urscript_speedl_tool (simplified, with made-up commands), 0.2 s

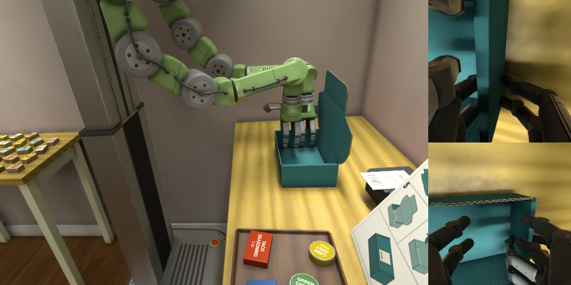R 228 436 879, 3 97 25, 12 -26 96, 69, tips 19 -48 146, 18 37 147, -18 30 146, -18 -48 147. L 305 490 926, 1 98 -21, 10 21 97, 5, tips 18 8 144, 18 -13 145, -18 -14 146, -18 6 144. Base. Camera 521, -5 44 89, 99 10 0

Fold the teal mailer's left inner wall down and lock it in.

right: speedl(in_tool([-0.006, 0.016, -0.047, 0.00, 0.00, 0.00]), a=5)
right: rq_move(139)
right: set_thumb([0.000, 0.000, 0.000])
right: set_index([0.000, 0.041, 0.002])
right: set_middle([0.000, 0.074, 0.008])
right: set_ring([0.000, 0.000, 0.000])
left: speedl(in_tool([0.000, -0.002, 0.001, 0.00, 0.00, 0.00]), a=5)
left: rq_move(255)
left: set_thumb([0.000, 0.005, 0.002])
left: set_index([0.000, 0.007, -0.006])
left: set_middle([0.000, 0.000, 0.000])
left: set_ring([0.000, 0.005, 0.000])
set_base([0.000, 0.000, 0.00])
